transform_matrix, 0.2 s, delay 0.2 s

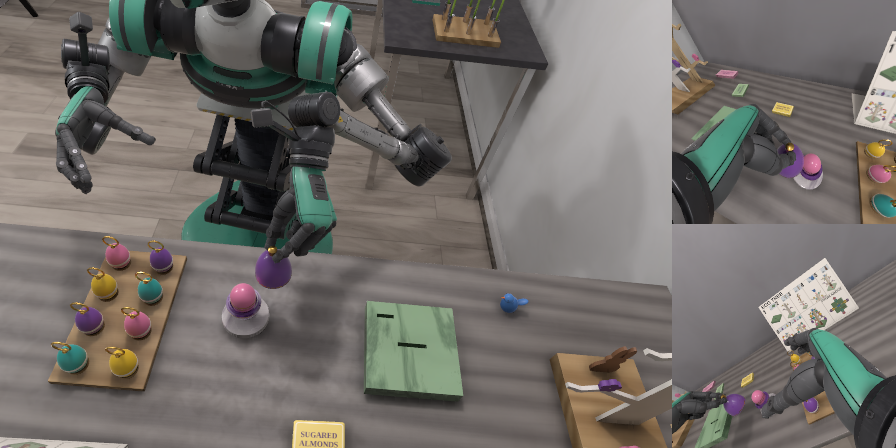R 536 -31 250, 36 87 -33, 93 -37 2, 96, tips 15 -12 123, 21 106 124, 4 106 125, -13 107 122, -28 104 102. L 595 243 182, 41 -40 -82, -69 -72 1, 5, tips 16 -30 125, 17 -54 126, 7 -44 66, -10 -42 60, -21 -41 54. Camera 979 367 750, -63 -7 -77, -21 97 9
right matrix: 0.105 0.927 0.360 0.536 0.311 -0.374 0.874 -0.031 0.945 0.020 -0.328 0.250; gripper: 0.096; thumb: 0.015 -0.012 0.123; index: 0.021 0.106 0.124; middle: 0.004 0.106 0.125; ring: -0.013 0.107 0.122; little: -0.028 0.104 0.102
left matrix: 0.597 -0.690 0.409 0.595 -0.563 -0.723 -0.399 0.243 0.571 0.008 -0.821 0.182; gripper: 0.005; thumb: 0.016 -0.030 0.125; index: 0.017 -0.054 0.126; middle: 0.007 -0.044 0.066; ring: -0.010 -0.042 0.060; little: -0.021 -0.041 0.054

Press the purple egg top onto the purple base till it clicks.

right matrix: 0.105 0.927 0.359 0.537 0.311 -0.374 0.874 -0.032 0.945 0.020 -0.327 0.250
left matrix: 0.596 -0.691 0.409 0.623 -0.564 -0.723 -0.399 0.204 0.571 0.007 -0.821 0.172; gripper: 0.000; thumb: 0.017 -0.036 0.123; index: 0.018 -0.048 0.124; middle: 0.007 -0.044 0.067; ring: -0.010 -0.042 0.059; little: -0.021 -0.040 0.055
